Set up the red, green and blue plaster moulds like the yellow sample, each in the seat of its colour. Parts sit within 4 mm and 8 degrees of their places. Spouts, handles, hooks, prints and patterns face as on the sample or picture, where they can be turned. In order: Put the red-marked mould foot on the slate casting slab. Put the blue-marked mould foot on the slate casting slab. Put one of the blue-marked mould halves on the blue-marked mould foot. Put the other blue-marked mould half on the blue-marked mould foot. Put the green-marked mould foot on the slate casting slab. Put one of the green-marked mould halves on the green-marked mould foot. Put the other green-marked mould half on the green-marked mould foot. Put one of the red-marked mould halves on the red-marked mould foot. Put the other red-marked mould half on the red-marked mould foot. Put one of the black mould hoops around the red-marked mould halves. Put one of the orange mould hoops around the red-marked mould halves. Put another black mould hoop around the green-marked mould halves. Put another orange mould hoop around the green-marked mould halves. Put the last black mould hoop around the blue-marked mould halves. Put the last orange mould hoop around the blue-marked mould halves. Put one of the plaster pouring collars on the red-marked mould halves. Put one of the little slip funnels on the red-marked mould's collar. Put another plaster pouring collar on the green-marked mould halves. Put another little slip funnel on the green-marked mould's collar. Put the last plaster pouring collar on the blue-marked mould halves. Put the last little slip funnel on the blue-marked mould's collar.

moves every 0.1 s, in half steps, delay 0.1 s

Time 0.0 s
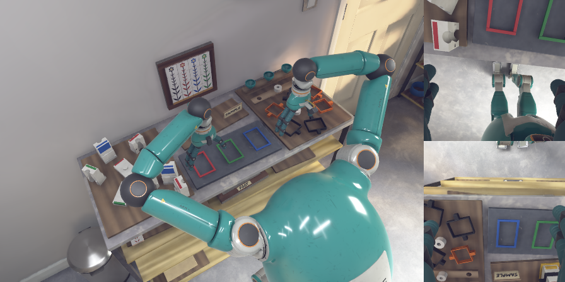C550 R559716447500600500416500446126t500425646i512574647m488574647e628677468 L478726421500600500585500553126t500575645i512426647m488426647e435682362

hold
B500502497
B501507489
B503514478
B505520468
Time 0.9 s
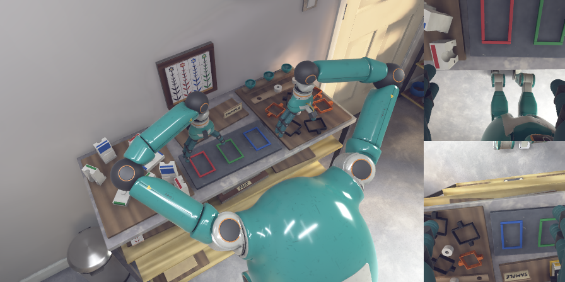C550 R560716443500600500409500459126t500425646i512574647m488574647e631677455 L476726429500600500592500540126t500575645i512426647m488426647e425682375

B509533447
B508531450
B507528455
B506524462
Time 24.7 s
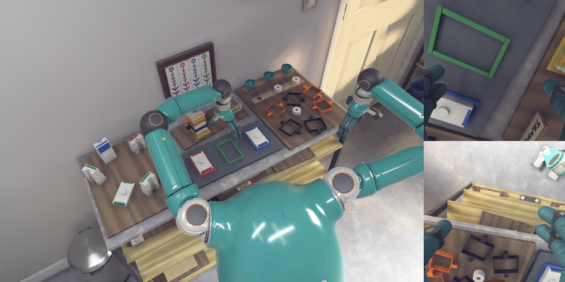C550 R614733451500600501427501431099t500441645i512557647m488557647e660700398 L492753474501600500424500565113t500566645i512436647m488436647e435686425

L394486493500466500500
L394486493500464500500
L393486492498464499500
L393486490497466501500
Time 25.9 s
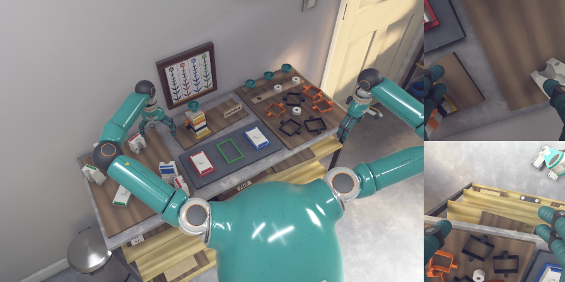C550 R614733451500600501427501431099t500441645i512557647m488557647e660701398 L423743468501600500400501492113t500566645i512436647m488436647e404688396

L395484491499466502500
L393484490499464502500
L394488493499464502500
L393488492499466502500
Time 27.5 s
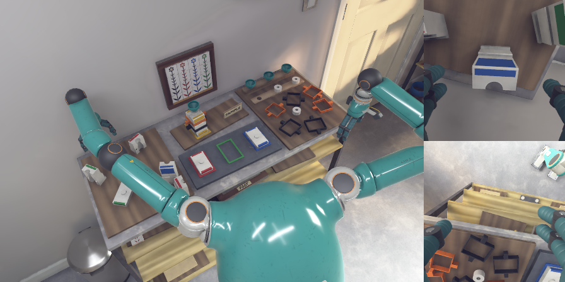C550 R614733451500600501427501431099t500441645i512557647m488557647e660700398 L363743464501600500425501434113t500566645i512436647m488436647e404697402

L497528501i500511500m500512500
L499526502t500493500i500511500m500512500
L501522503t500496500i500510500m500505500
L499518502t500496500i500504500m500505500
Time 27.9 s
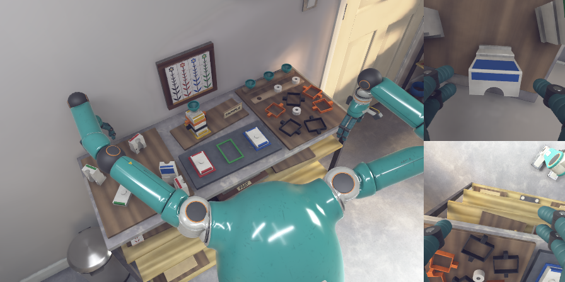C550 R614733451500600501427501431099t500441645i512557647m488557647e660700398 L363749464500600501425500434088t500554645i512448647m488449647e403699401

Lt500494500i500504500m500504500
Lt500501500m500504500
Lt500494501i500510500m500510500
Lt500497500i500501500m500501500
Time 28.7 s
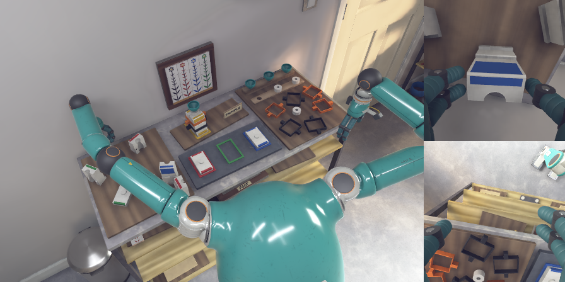C550 R614733451500600501427501431099t500441645i512557647m488557647e660700398 L363751465500600501425500434067t500544646i512459647m488460647e402700401

Li500505500m500505500
Lt500496500i500505500m500505500
Lt500495500i500505500m500505500
Lt500495500i500501500m500500499
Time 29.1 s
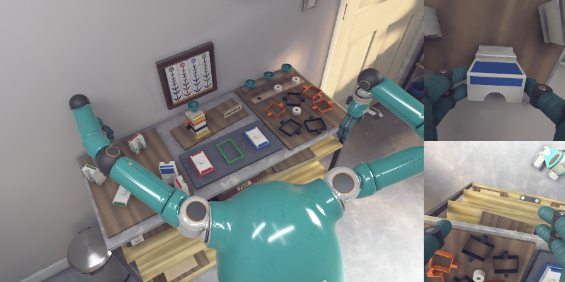C550 R614733451500600501427501431099t500441645i512557647m488557647e660700398 L363751465500600501425500434058t500540646i512465647m488465647e402700401

Lt500497499i500503499m500502499
Lt500485497i500512497m500512498
Lt500474493i500522494m500522495
Lt500468490i500526493m500526493
hold
Lt500468490i500526493m500526493
L500496500
L502486501
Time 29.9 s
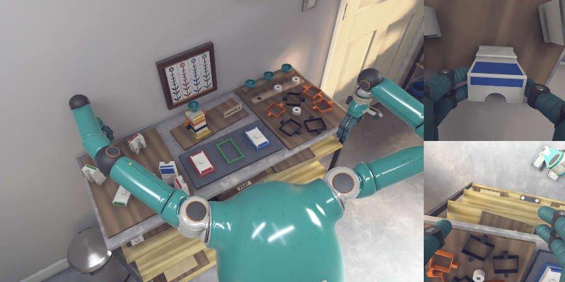C550 R614733451500600501427501431099t500441645i512557647m488557647e660700398 L363751465500600501425500434052t500537645i512468646m488467646e402700401

L504474499500502500500
L508454501500510500500
L515434501500518500500
L527432503500528500500
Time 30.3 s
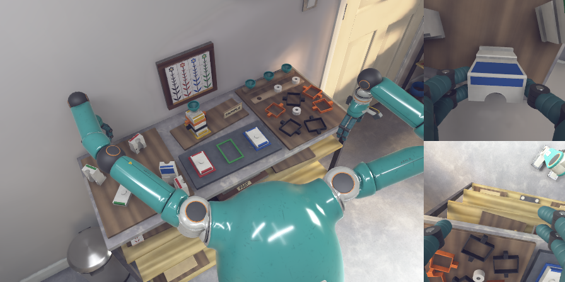C550 R614733451500600501427501431099t500441645i512557647m488557647e660700398 L363746465500600501423500436052t500537645i512468646m488468646e404698402

L537440502500534500500
L545452503500538500500
L552460503500538500500e501470479
L559468506500538500500e500474477
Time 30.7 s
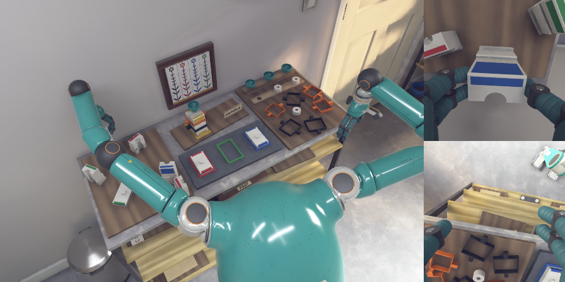C550 R614733451500600501427501431099t500441645i512557647m488557647e660700398 L370734465500600501410500456052t500537645i512468646m488468646e405692400

L564474505500538500500e497480478
L566480506500538500500e496486486
L564488505498538499500e500490489
L566490506498538499500e502490494
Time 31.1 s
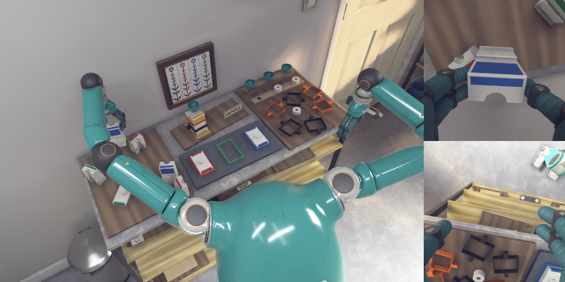C550 R614733451500600501427501431099t500441645i512557647m488557647e660700398 L384729466499600501401499484052t500537645i512468646m488468646e404688396

L568494507500538500500e500494494
L568496507501538498500e501494496
L566496506501538498500
L566500506500538500500
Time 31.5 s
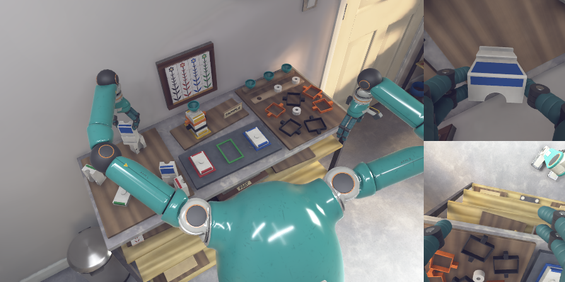C550 R614733451500600501427501431099t500441645i512557647m488557647e660700398 L398728468499600501401499512052t500537645i512468646m488468646e404686394

L568500507500540500500
L568500507498540499500
L566500506498538499500
L566500506500538500500
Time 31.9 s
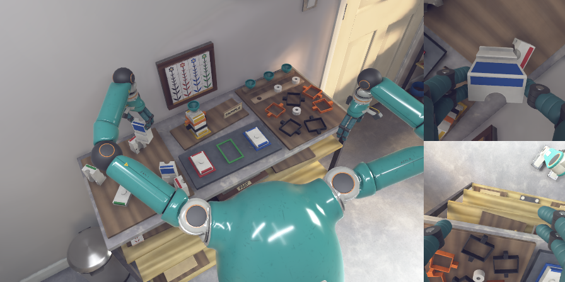C550 R614733451500600501427501431099t500441645i512557647m488557647e660700398 L412728469500600501409499541052t500537645i512468646m488468646e405685395

L568498507501538498500
L568500507501538498500
L568500507500538500500e517490517
L566500506500538500500e519488517
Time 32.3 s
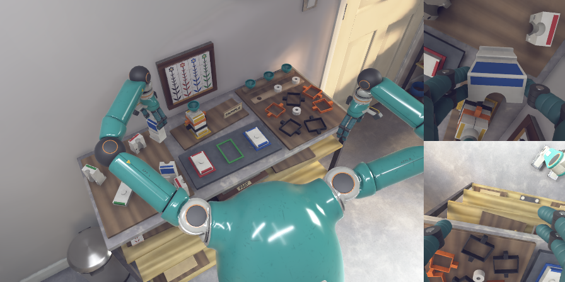C550 R614733451500600501427501431099t500441645i512557647m488557647e660700398 L427729470500600501424500565052t500537645i512468646m488468646e407685399

L566498506500538500500
L568498507500538500500
L568500507500538500500
L566500506501538498500
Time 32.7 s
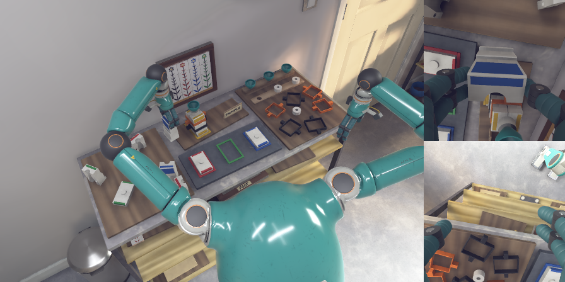C550 R614733451500600501427501431099t500441645i512557647m488557647e660700398 L441729472500600501445499584052t500537645i512468646m488468646e412683403

L566500504501538498500
L566500506500538500500
L566500506500538500500
L568500507500538500500e533492526
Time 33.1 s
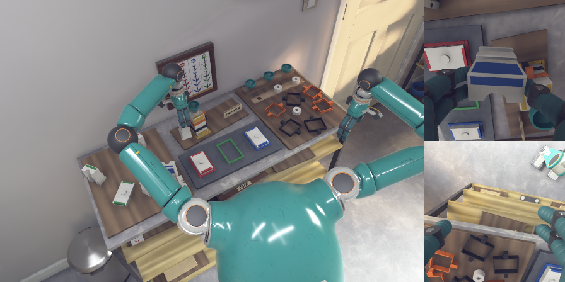C550 R614733451500600501427501431099t500441645i512557647m488557647e660700398 L455730473501600501471499596052t500537645i512468646m488468646e417683409

L568500505500538500500e536490525
L566498504500538500500
L566500506500538500500
L566500506501538498500
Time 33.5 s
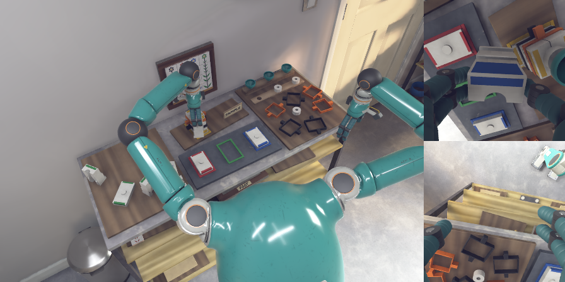C550 R614733451500600501427501431099t500441645i512557647m488557647e660700398 L470731474500600500500500600052t500537645i512468646m488468646e424681415

L566500506503538499500
L566498506502538501500
L568498507500538500500
L568500507500538500500
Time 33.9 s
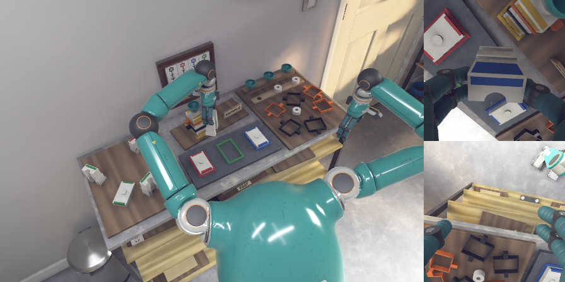C550 R614733451500600501427501431099t500441645i512557647m488557647e660700398 L484731475501600501528499596052t500537645i512468646m488468646e432682421

L566502506500538500500
L564502505500538500500
L562502505501536498500
L539500503503522499500
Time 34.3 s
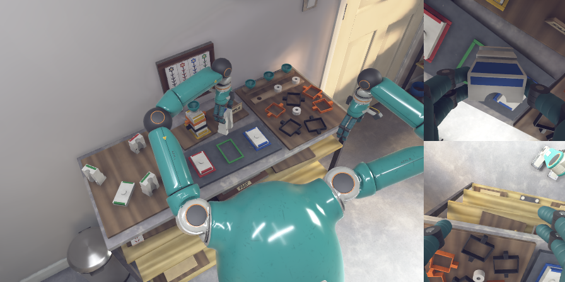C550 R614733451500600501427501431099t500441645i512557647m488557647e660700398 L498732477501600500554500584052t500537645i512468646m488468646e443683426

hold
hold
L498496499500500500500
hold
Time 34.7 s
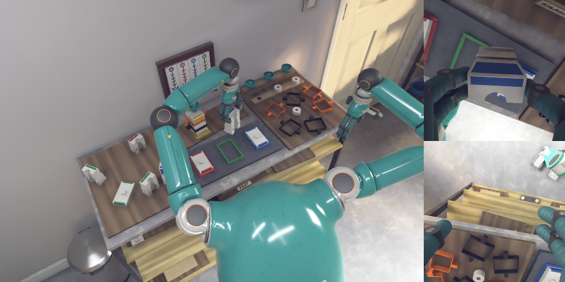C550 R614733451500600501427501431099t500441645i512557647m488557647e660700398 L503732477501600501562499578052t500537645i512468646m488468646e446684428

hold
L527500501500516500500
L556502505500532500500e550502515
L570506505500538500500e560504517
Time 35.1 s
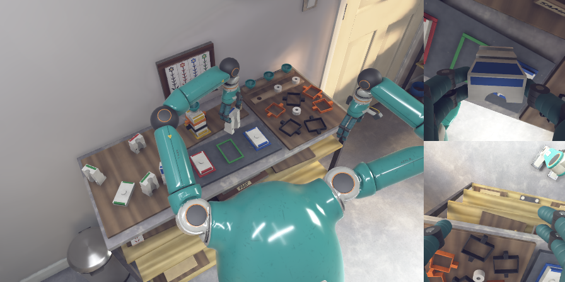C550 R614733451500600501427501431099t500441645i512557647m488557647e660700398 L505732477501600501566499575052t500537645i512468646m488468646e448684429

L568508507500538500500e559508514
L564514505500538500500
L562518505502534501500
L552524503503522499500
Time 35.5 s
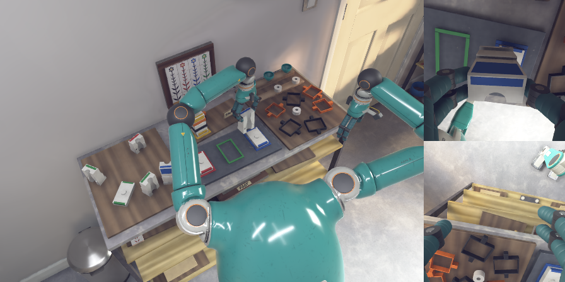C550 R614733451500600501427501431099t500441645i512557647m488557647e660701398 L519735479501600500584499554052t500537645i512468646m488468646e461686432

L537532502
L518530502500502500500
L506520500
L500508500
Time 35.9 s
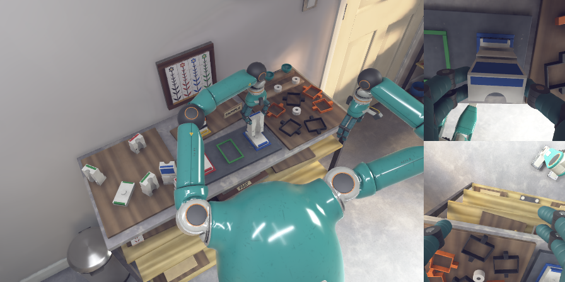C550 R614733451500600501427501431099t500441645i512557647m488557647e660701398 L528742479501600500589499545052t500537645i512468646m488468646e468690434

L498502499
hold
hold
L497498501502500501500
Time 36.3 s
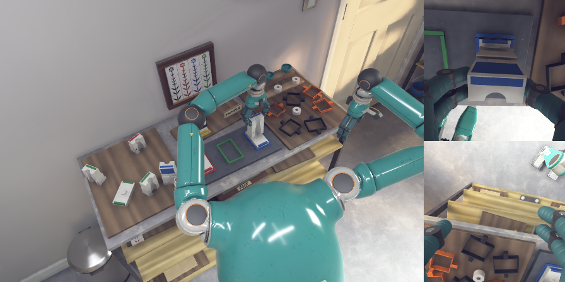C550 R614733451500600501427501431099t500441645i512557647m488557647e660701398 L528743479501600500589499545052t500537645i512468646m488468646e467691434

L495500502501500503500
L496502501
L500504500
L500504500
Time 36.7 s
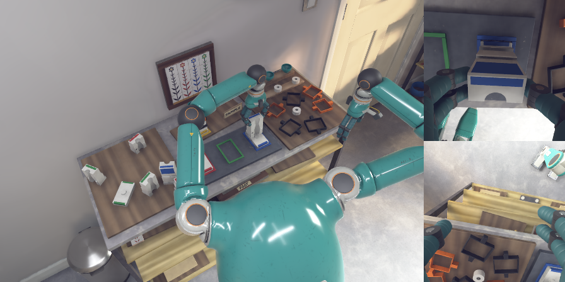C550 R614733451500600501427501431099t500441645i512557647m488557647e660701398 L527744480500600500589500545052t500537645i512468646m488468646e467691434

L500504500502500501500
L500502500
L501500498
hold
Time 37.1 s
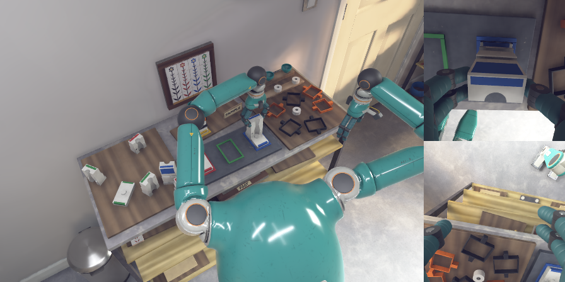C550 R614733451500600501427501431099t500441645i512557647m488557647e660701398 L527745480500600501589500545052t500537645i512468646m488468646e467692435

L500498500
hold
hold
L501500498t500475493i500520495m500520495
Lt500491499i500507499m500507499
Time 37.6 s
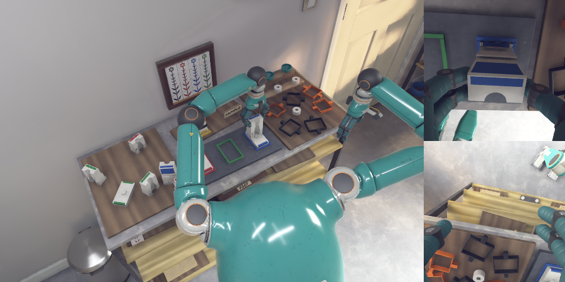C550 R614733451500600501427501431099t500441645i512557647m488557647e660701398 L527746480500600501589500545052t500537645i512468646m488468646e467692435

Lt500501500i500499500m500499500
Lt500502500i500498500m500498500
Lt500503500i500497500m500497500
Lt500503500i500496500m500496500
Lt500508500i500490500m500490500
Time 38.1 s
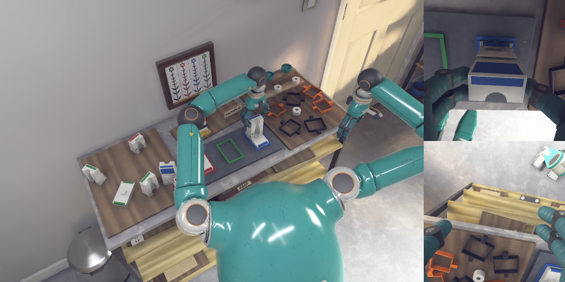C550 R614733451500600501427501431099t500441645i512557647m488557647e660701398 L527745480500600501589500545059t500541645i512465647m488465646e467692435

Lt500506500
Lt500503500
hold
L500496500t500499500i500499500m500499500
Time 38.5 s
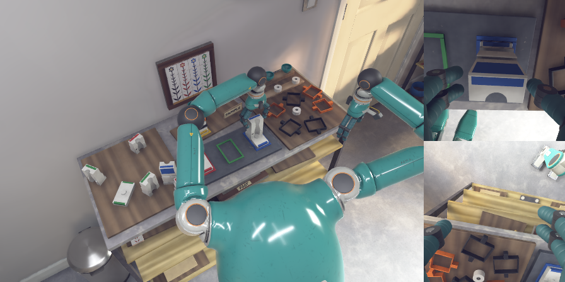C550 R614733451500600501427501431099t500441645i512557647m488557647e660701398 L527745480500600501589500545073t500547645i512456647m488456646e467692435

L500480500
L496462499
L486460493
L470466483
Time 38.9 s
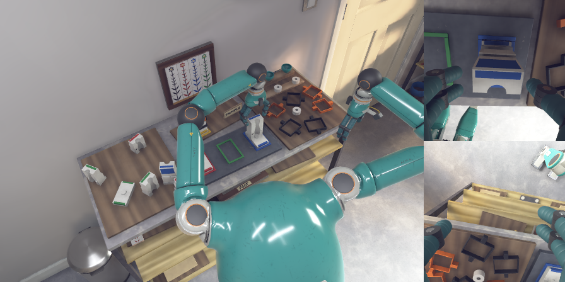C550 R614733451500600501427501431099t500441645i512557647m488557647e660701398 L527740479500600501589500545073t500546645i512456647m488456646e467690434

L449474471498506499500
L430478463498510499500
L416486456500512500500
L408490449500514500500e400484465
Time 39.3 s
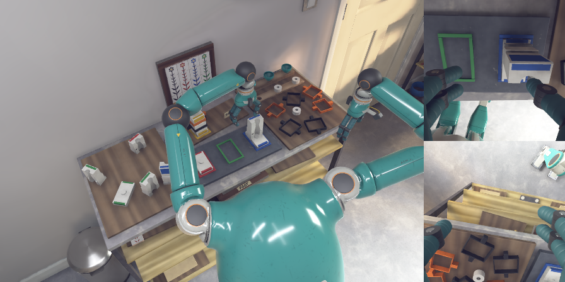C550 R614733451500600501427501431099t500441645i512557647m488557647e660701398 L514735473500600501591500540073t500546645i512456647m488456646e455686431

L404494447498514499500
L404498447497514501500
L404500447497516501500
L404500447497516501500
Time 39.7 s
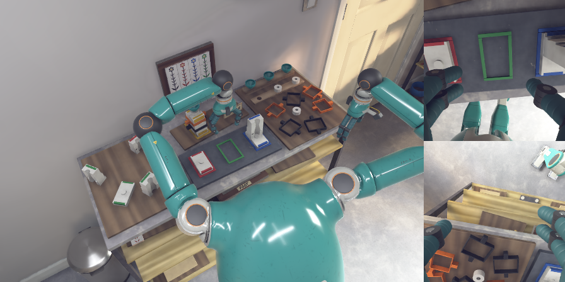C550 R614733451500600501427501431099t500441645i512557647m488557647e660701398 L494734461500600501595500530073t500546645i512456647m488456646e433684422

L404502447498514499500
L404502447498514499500e419508429
L402502447499514502500e425508423
L404500447499514502500e433510419
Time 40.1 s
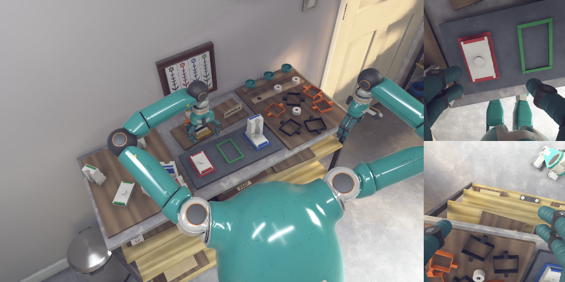C550 R614733451500600501427501431099t500441645i512557647m488557647e660700398 L470734449500600501598500518073t500546645i512456647m488456646e410687404

L404504447497514501500
L404506447498516499500
L408510449498514499500
L413514453499512502500
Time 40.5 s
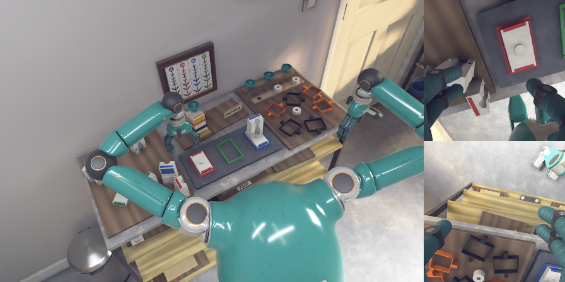C550 R614733451500600501427501431099t500441645i512557647m488557647e660701398 L452735439501600501600499508073t500546645i512456647m488456646e400690390

L427520460499510502500
L443524469500508500500
L464528481
L482528492
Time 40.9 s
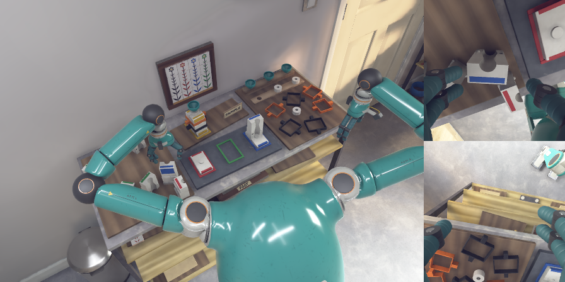C550 R614733451500600501427501431099t500441645i512557647m488557647e660700398 L438740431500600501600500502073t500546645i512456647m488456646e393695373

L493520495
L498506499499500502500
L500500500
hold
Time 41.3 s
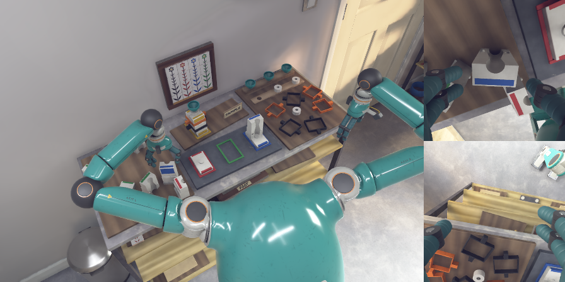C550 R614733451500600501427501431099t500441645i512557647m488557647e660700398 L436743430500600500600500502073t500546645i512456647m488456646e392696370

L500502500
L499512502
L499524502
L500530500
L500530500
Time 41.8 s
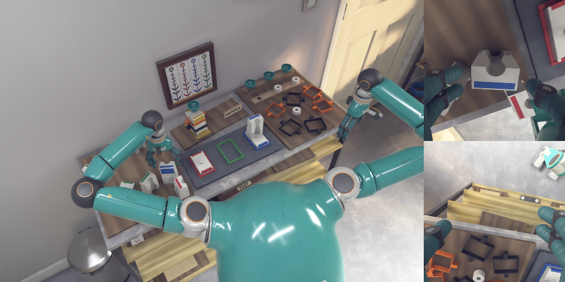C550 R614733451500600501427501431099t500441645i512557647m488557647e660700398 L436746430500600500600500502073t500546645i512456647m488456646e392697370

L500524500
L500516500
L500508500
hold
